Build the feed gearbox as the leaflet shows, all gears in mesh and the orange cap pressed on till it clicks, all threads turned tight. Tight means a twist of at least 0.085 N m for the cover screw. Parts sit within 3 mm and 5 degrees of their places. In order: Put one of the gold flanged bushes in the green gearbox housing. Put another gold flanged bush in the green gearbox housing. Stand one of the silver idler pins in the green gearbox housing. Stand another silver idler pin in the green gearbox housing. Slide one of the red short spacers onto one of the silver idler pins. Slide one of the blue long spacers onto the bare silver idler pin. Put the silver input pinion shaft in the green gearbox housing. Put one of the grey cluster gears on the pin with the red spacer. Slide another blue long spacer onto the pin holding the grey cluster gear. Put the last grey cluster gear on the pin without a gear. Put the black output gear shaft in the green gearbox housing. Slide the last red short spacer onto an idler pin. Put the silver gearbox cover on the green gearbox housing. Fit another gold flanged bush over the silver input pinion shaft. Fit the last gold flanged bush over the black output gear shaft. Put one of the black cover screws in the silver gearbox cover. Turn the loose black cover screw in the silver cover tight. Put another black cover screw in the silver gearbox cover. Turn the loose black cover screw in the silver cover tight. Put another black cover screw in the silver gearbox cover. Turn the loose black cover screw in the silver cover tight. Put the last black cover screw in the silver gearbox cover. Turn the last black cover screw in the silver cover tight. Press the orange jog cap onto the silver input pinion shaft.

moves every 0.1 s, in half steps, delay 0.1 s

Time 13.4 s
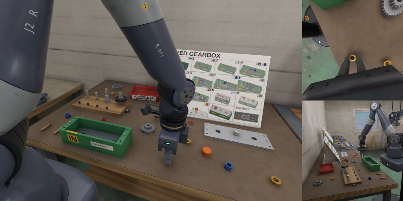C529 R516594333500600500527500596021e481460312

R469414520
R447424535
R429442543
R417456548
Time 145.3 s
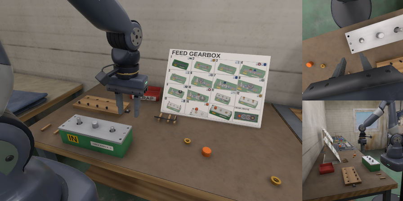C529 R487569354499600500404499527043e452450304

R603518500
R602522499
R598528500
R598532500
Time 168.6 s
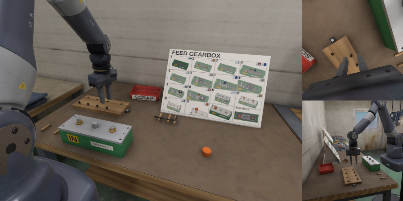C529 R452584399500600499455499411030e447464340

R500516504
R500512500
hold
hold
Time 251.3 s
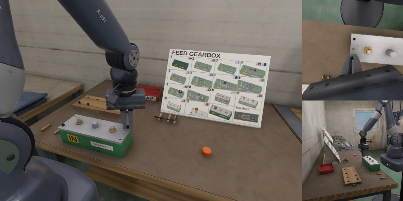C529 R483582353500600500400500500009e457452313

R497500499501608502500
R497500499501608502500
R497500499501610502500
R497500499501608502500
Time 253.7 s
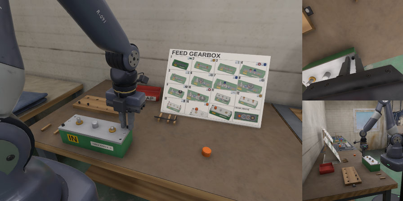C529 R483582352500600500594500465017e457452313

R502498499499430498500
R500500500499400498500
R500500500500394500500
R500500500500392500500
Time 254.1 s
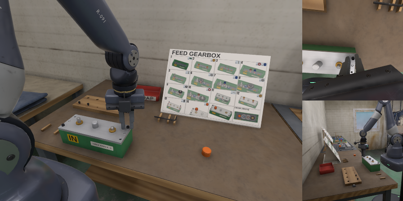C529 R483582353500600500598500520017e457452313

R500500500500390500500
R499500498500390500500
R501500497500392500500
R502500499500392500500
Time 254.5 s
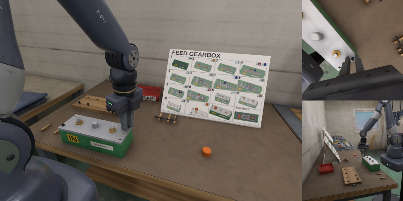C529 R483582352500600500551500586017e457452313

R500500500500390500500
R500500500500390500500
R500498500500392500500
R500498500500392500500
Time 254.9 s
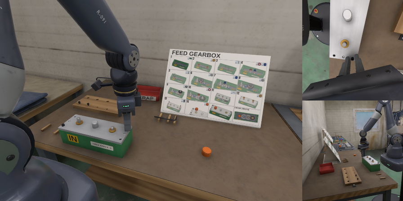C529 R483582353500600500471500596017e457452313

R499500498500392500500
R499500498499390498500
R502500499499390498500
R500500500500392500500
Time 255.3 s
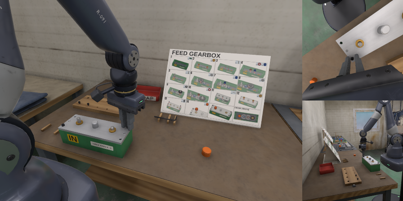C529 R483582352500600500410500544017e457452313

R500500500500390500500
R499500498500390500500
R501500497500390500500
R502500499500392500500
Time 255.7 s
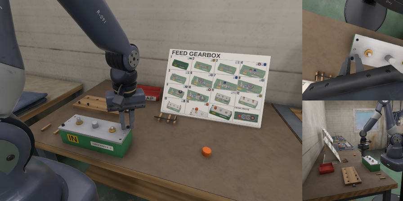C529 R483582352500600500407500463017e457453313

R500500500499392498500
R500500500499390498500
R500500500500390500500
R502500499500392500500
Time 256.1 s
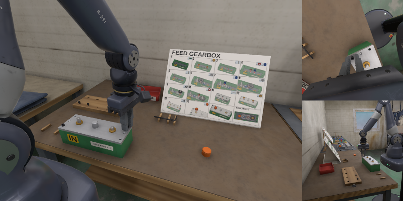C529 R483582353500600500465500406017e457453313

R501500497500392500500
R499500498502390499500
R500502500502390499500
R500502500500416500483
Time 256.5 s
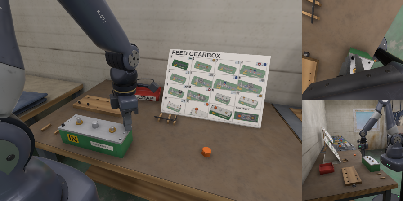C529 R483582352500600500545500411017e457452313

R502500499500460500500
hold
hold
hold
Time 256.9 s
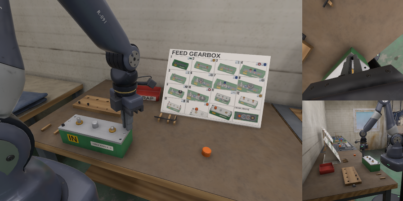C529 R483582352500600500568500427009e457453313

hold
R501500502500526500500
R501500502500570500500
R501500502502598499500
R500500500502608499500
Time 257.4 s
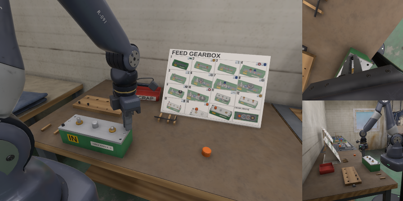C529 R483582352500600500540500408009e457453313

R500502500500610500500
R500502500500610500500
R500502500500608500500
R500504500501610502500
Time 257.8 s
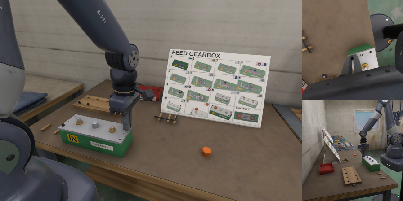C529 R483582352500600500460500409009e457453313

R500504500501610502500
R499506498500608500500
R499506498500608500500
R499506498500610500500
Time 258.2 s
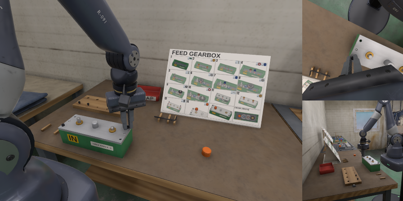C529 R483582353500600500405500468009e457453313

R499508498500610500500
R497508499500610500500
R497508499502610499500
R497508499502610499500
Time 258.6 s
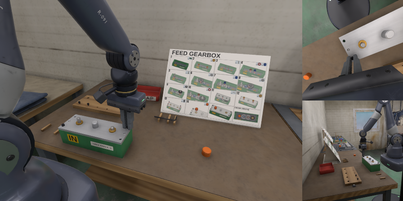C529 R483582353500600500413500549009e457453313

R497508499501608502500
R497508499501610502500
R497508499501610502500
R497508499501608502500
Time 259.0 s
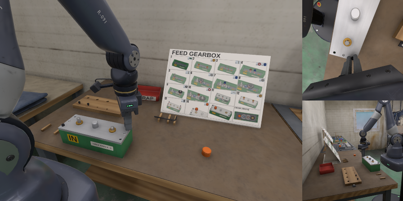C529 R483582352500600500478500597008e457453313

R497508499500608500500
R498508501500610500500
R498508501503610501500
R498508501502612499500
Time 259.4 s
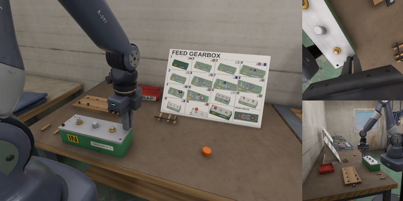C529 R483582352500600500556500583008e457453313

R498508501500610500500
R498508501501610502500
R499508498500610500500
R499508498502610499500
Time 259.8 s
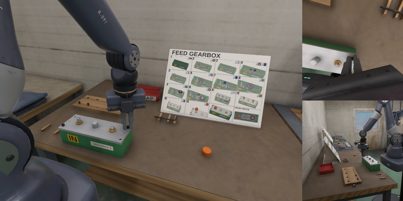C529 R483582353500600500599500514009e458453313

R497506499502584499500
R498502501500540500500
hold
hold
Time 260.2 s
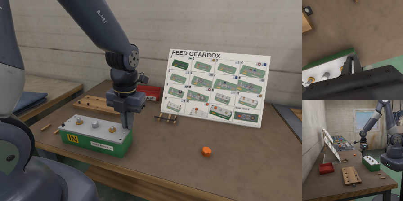C529 R483582352500600500594500466008e457453313

R498500501500500500511
hold
hold
hold
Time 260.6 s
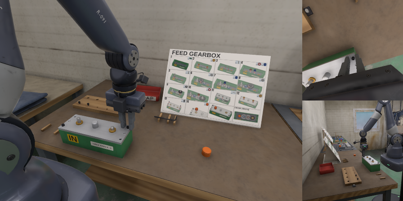C529 R483582353500600500594499466019e457453313

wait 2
R498476501501498502500
R492452507500492500500
R470448528500472500500
R447458552500450500511
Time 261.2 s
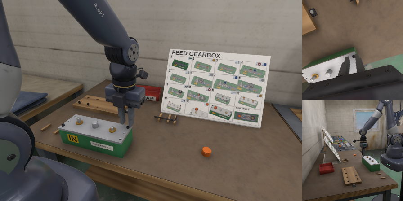C529 R482577353500600500595500468019e454451309

R433472567500438500500
R425484575500432500500
R423496575501428502500
R423502575501428502500
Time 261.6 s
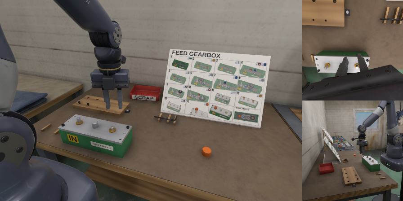C529 R470570365501600500600499505030e449451310

R423508575501430502500
R425512575501430502500
R426518576500428500500
R426522576500428500500
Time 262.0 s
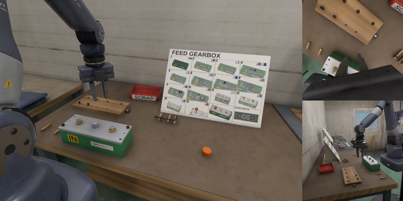C529 R451571383500600500579500561030e445454322

R425530575501430502500
R428538571501434502500
R441544560501444502500
R454546549501454502500
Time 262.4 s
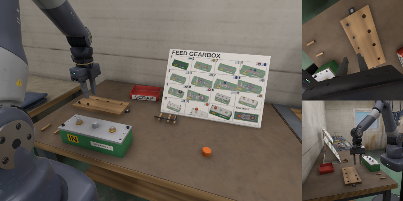C529 R436576397501600499544500590030e439461337

R471540530503472501500
R484532514503486501500
R495522504500494500500
R501514502500498500500
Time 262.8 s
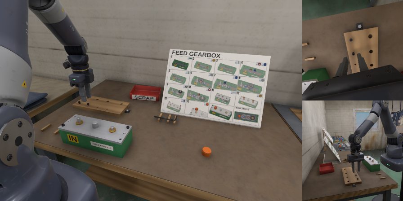C529 R427586407500600500515500599030e435468346

R502506499
R501500497
hold
hold
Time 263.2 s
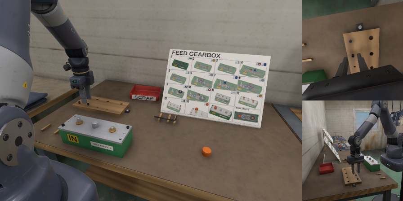C529 R427588407500600500514500599030e435469348

hold
hold
hold
R503498497
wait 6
R501508497
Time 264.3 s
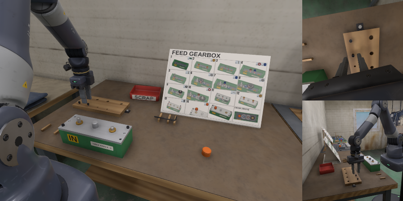C529 R427588407500600500514500599030e435469348

R504518499
R504522499
R504518499
hold
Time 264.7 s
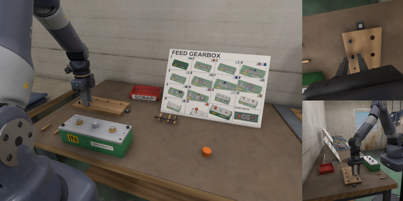C529 R427592407500600500514500599030e435471349

hold
R500498500502500499470
hold
hold
